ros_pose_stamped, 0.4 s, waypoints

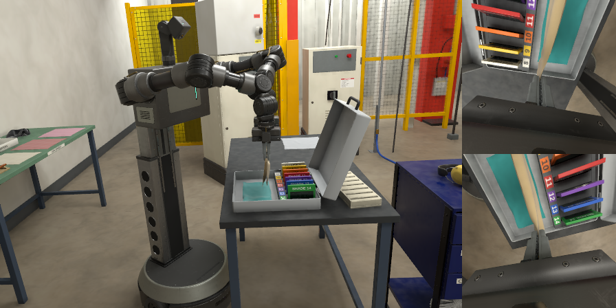R 618 -53 204, -1 0 -100, 85 52 -1, 2. L 510 121 203, -1 0 -100, -85 -52 0, 2. Base. Camera 1344 -1191 662, -59 74 -31, 79 61 -6
right_pose: {position: {x: 0.6181, y: -0.0533, z: 0.2040}, orientation: {x: -0.489, y: -0.872, z: 0.001, w: 0.003}}
right_gripper: {position: 0.0025}
left_pose: {position: {x: 0.5100, y: 0.1213, z: 0.2033}, orientation: {x: 0.873, y: -0.488, z: -0.003, w: 0.001}}
left_gripper: {position: 0.0022}
base: {forward: 0.0000, left: 0.0000, turn_left: 0.000}

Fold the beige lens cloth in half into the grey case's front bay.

right_pose: {position: {x: 0.6434, y: -0.0522, z: 0.1732}, orientation: {x: -0.466, y: -0.885, z: -0.001, w: -0.002}}
right_gripper: {position: 0.0047}
left_pose: {position: {x: 0.5259, y: 0.1190, z: 0.1732}, orientation: {x: 0.885, y: -0.465, z: -0.003, w: 0.001}}
left_gripper: {position: 0.0000}
